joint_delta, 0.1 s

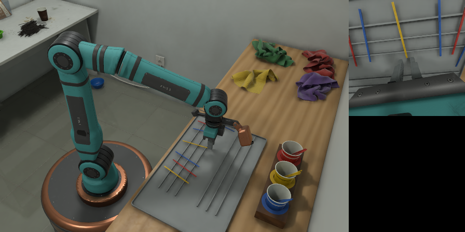R joints -44 -4 116 0 67 14, 445 371 43, 0 0 -100, -50 87 0, 19. Camera 1030 -277 977, -59 46 -67, 61 79 0

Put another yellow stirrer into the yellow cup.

R500506518501478501500
